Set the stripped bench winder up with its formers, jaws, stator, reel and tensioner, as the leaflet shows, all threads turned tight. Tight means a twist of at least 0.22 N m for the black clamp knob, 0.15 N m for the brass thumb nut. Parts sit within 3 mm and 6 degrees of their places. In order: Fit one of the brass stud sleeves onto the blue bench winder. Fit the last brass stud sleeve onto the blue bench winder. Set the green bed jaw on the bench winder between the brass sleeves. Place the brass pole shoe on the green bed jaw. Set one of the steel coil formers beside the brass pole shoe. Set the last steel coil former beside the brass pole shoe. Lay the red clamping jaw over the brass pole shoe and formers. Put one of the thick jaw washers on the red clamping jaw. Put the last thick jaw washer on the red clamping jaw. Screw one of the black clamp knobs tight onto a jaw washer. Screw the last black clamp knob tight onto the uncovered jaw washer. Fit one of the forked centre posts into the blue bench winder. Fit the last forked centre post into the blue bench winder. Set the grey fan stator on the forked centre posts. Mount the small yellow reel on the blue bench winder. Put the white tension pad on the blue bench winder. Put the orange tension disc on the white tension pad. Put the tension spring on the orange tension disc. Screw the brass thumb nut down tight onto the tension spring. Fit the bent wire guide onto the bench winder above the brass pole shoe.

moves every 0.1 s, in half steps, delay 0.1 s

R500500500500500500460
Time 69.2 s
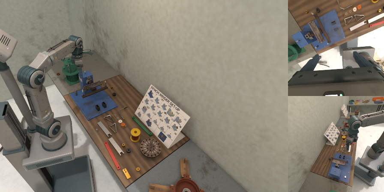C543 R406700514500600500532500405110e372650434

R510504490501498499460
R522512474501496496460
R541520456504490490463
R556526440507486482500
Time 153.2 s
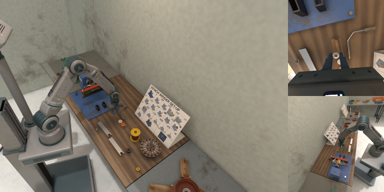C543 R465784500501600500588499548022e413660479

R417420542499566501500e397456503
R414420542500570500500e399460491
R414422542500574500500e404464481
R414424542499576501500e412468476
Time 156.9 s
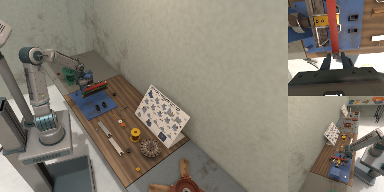C543 R398755528500600500562500422032e359643470

R500486500
R500462500
R507448504501496499520
R518452510506492494500
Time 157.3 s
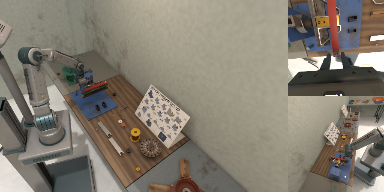C543 R399749528500600501563500422032e360641466

R543466525510484487500
R574476542515474479500
R601482557517464474500e513510527
R612484565517456472500e519516538
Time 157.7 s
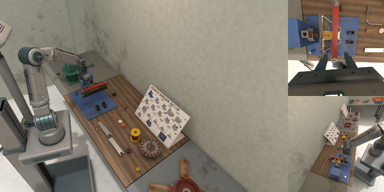C543 R410743535511599510573499432052e362641465

R618488568512450470500
R620492567505446472500
R618498565496444479500
R615508565487442487500
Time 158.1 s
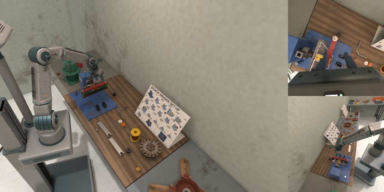C543 R435741549524595522592486463052e368645474

R610526562482444496500e589564581
R602544558476446505500
R585568550472448512500
R567594540471452519500
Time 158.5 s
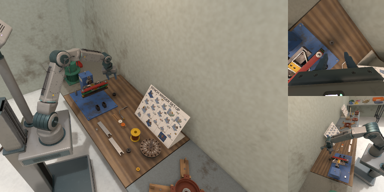C543 R457747562516597515598483505052e387658491

R541612529475462520500
R517620522483474517500
R490612516490486510500
R465598507496494504500e492544528
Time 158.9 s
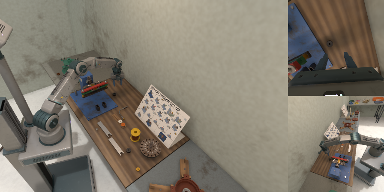C543 R464774568501600500595499532052e408687506

R456578502
R469560500
R487540499
R497520497
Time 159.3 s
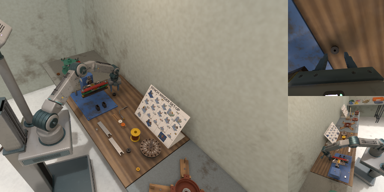C543 R457788569500600500594500533052e405691510

hold
R500498500
hold
hold
Re514494491
